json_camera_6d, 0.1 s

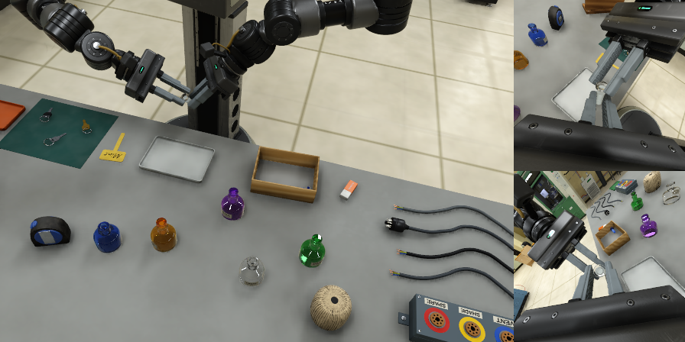R -178 -180 983, 87 43 25, -37 89 -27, 21. L -155 -171 1002, -73 57 39, -24 -75 62, 12. Camera 1613, 8 -66 -75
{"right": {"position": [-0.178, -0.180, 0.983], "rotation": [0.341, -0.145, -0.929, -0.367, 0.889, -0.274], "gripper": 0.021}, "left": {"position": [-0.155, -0.171, 1.002], "rotation": [-0.643, -0.354, -0.679, -0.245, -0.745, 0.620], "gripper": 0.012}}

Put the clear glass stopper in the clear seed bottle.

{"right": {"position": [-0.178, -0.181, 0.983], "rotation": [0.341, -0.145, -0.929, -0.367, 0.889, -0.273], "gripper": 0.000}, "left": {"position": [-0.156, -0.170, 1.002], "rotation": [-0.643, -0.353, -0.679, -0.246, -0.745, 0.620], "gripper": 0.022}}
